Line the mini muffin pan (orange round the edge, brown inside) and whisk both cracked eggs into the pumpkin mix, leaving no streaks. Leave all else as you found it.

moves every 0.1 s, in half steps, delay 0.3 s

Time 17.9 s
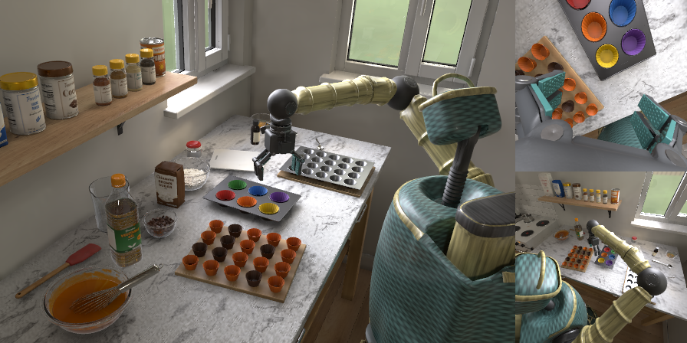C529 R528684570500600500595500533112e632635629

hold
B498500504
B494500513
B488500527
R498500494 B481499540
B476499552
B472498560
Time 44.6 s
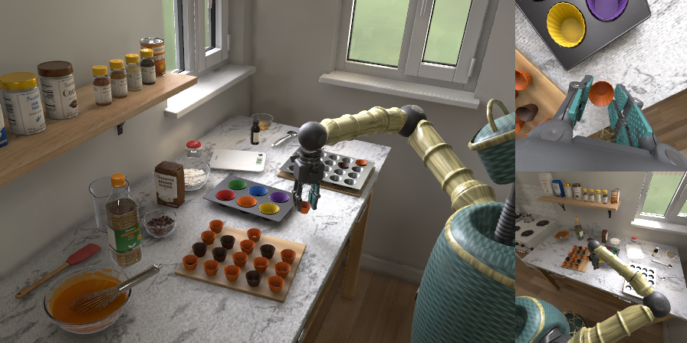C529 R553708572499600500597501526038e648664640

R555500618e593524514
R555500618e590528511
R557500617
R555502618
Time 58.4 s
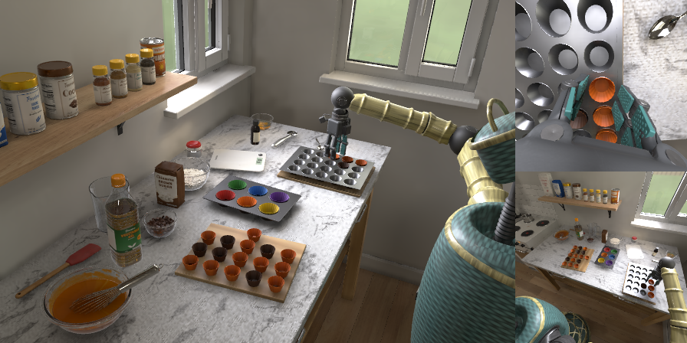C529 R593718681500600500573500568052e706685648

R441496379500488500500
R441498378500488500500e454490505
R441498378500490500500e448494505
R441500378498490501500
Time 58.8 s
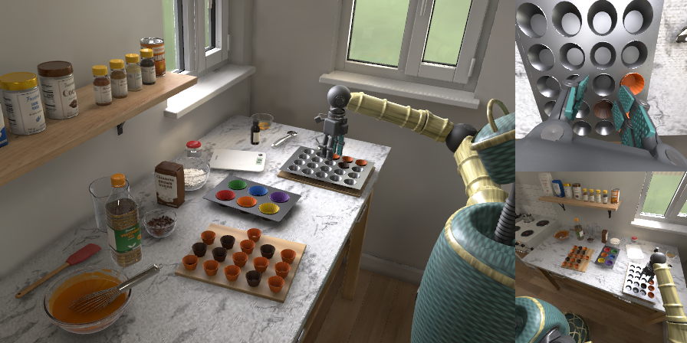C529 R586712665500600500568500573052e703683648

R440500376497490499500
R442500375497488499500
R440500376498488501500e425486498
R440500376498490501500e420486495
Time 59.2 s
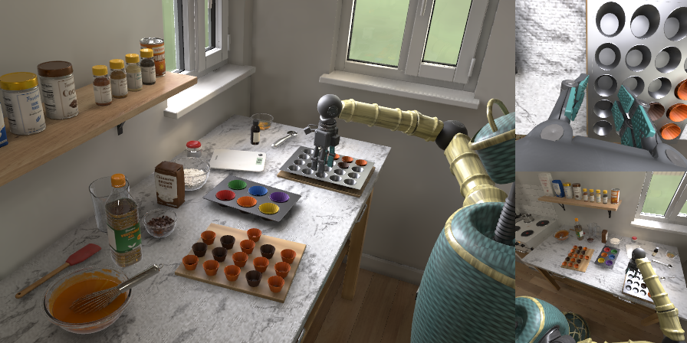C529 R573712638500600501562499578052e692681649

R441500378498490501500e414484492
R440498376498488501500e409480487
R442500375498488501500e405482482
R442500377500490500500e401482477
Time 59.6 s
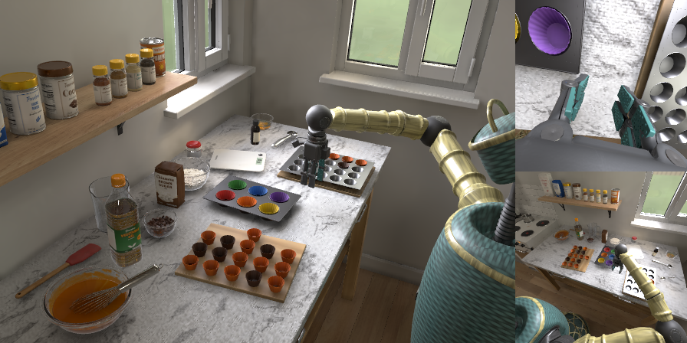C529 R562712615500600500556499583052e676677648

R441500378500490500500e397484473
R441500378498490501500
R441500378498488501500
R441500379498488501500
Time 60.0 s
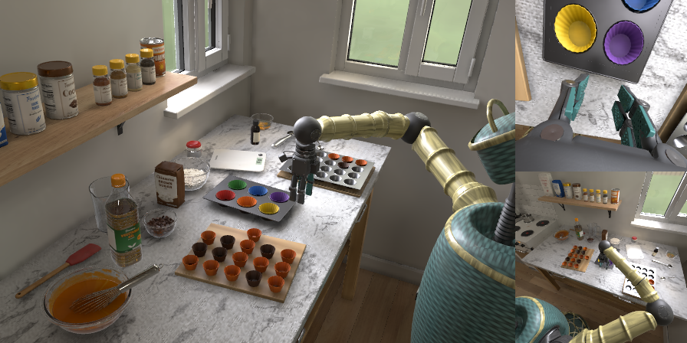C529 R548712585500600501549499587052e655673644

R441500378499490503500e395486447
R441500378499490503500e397488442
R443498379498490501500e398488435
R446500384498490501500e406490434
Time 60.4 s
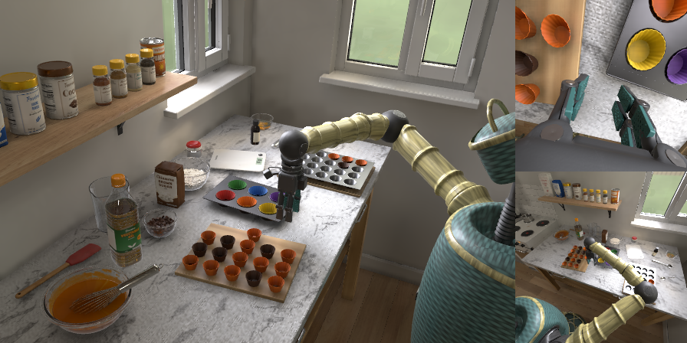C529 R536712558500600500541500591052e631668635

R456510408499492503500e426498445
R469520437501494502500
R485518470
R493512490
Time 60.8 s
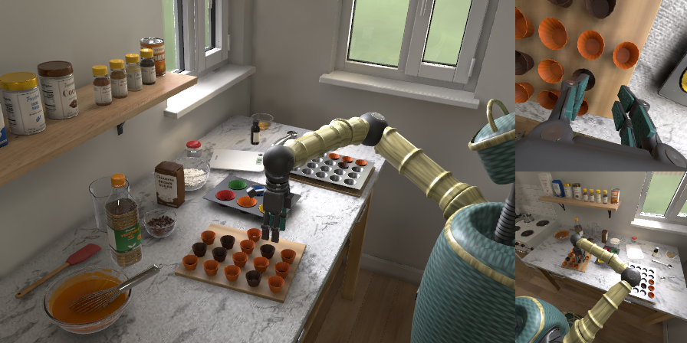C529 R524712532500600500534500594052e609665621

R500506500498500501500
hold
hold
hold
